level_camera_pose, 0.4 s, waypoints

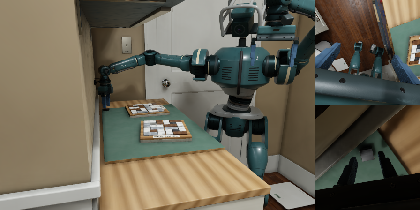R -312 352 1352, 0 100 0, 21 0 98, 45. L 392 62 802, 0 100 0, -95 0 33, 110. Base. Camera 398, 0 25 97, 100 1 0
R422588588500600500521500598045 L598516451500600500405500533110 B500500500

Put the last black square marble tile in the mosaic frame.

R421591588499600500522500598045
